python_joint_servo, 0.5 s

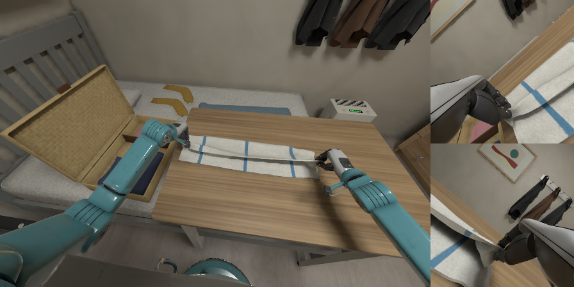R joints 7 43 -15 101 8 -27 41, 550 -346 308, 49 6 -87, 87 -1 49, 0, tips 15 40 125, 21 52 126, 2 47 124. L joints 30 18 -21 95 11 -66 24, 584 203 305, 13 -6 -99, -99 1 -13, 0, tips 15 -37 125, 22 -50 126, 3 -47 123. Torso joints 298. Base. Head 8 50. Camera 148 11 833, 64 9 -77, 14 -99 0
right.servo_j([0.129, 0.753, -0.256, 1.770, 0.133, -0.466, 0.716])
right.gripper.move(0.000)
right.move_thumb(0.015, 0.040, 0.125)
right.move_index(0.021, 0.052, 0.126)
right.move_middle(0.002, 0.047, 0.124)
left.servo_j([0.516, 0.320, -0.375, 1.653, 0.193, -1.150, 0.419])
left.gripper.move(0.000)
left.move_thumb(0.015, -0.037, 0.125)
left.move_index(0.022, -0.050, 0.126)
left.move_middle(0.003, -0.047, 0.123)
torso.move(0.298)
base.move(0.000, 0.000, 0.000)
head.move(0.139, 0.872)

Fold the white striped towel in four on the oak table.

right.servo_j([0.078, 0.725, -0.226, 1.766, 0.091, -0.420, 0.720])
right.move_thumb(0.020, 0.079, 0.104)
right.move_index(0.018, 0.025, 0.112)
right.move_middle(0.005, 0.037, 0.118)
left.servo_j([0.501, 0.321, -0.375, 1.652, 0.197, -1.150, 0.420])
left.move_thumb(0.020, -0.075, 0.105)
left.move_index(0.017, -0.023, 0.110)
left.move_middle(0.005, -0.040, 0.118)
